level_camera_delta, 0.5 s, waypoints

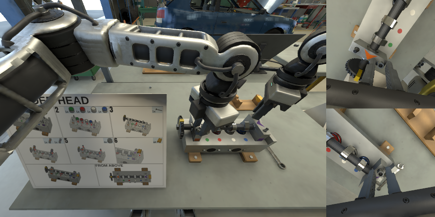R 321 281 241, 0 100 0, 56 0 83, 22. L 112 281 182, 1 100 0, 32 0 -95, 22. Base. Head 0 47. Camera 430, 0 73 68, 100 0 0

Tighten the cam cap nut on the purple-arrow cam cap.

R501500500500427500500 L500500500500427500500 B500500500
